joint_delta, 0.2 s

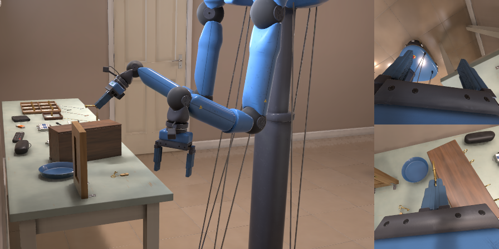R joints 31 -2 120 21 -77 154, 520 -384 251, 73 -2 -68, -3 -100 0, 3. L joints 12 1 114 1 -110 -143, 438 286 161, 8 1 -100, 74 -67 6, 94. Torso joints 804. Base. Camera 940 1543 615, -39 -89 -22, -92 39 2

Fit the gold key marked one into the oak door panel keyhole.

R500500499500500500497 L500501499500500500500 B497554500
